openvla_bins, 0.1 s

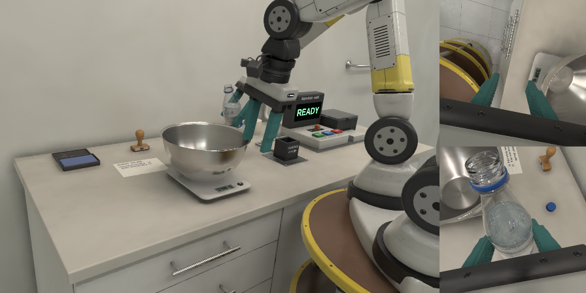R 37 -95 1163, -59 79 15, -51 -51 69, 60. L 84 -14 773, -18 87 46, -58 -47 67, 50. Camera 444, 7 -94 -34

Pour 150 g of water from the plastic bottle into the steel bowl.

127 127 124 138 125 119 124 128 128 128 128 128 128 117
